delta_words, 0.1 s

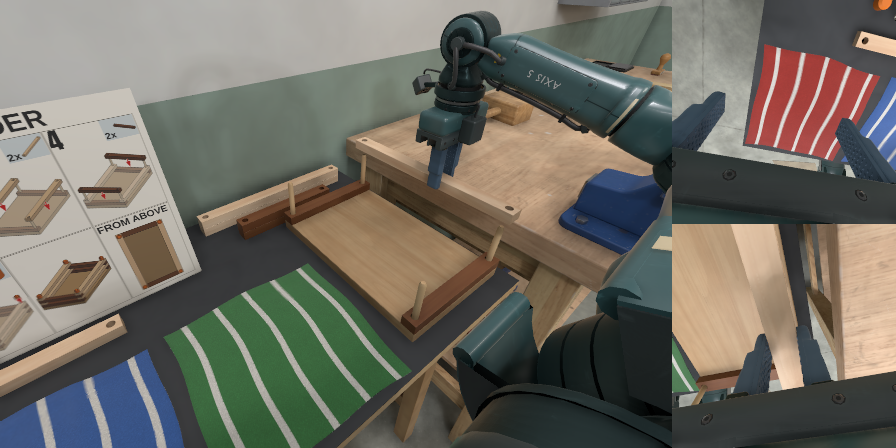R 179 285 495, 1 100 0, 78 0 63, 25. L -618 214 -62, 0 100 0, 78 0 63, 110. Base. Head -39 38. Camera 424, 0 61 79, 100 0 0

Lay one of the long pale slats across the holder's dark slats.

R right 1 down 8 away 1 tipaway 0 close 8 L right 0
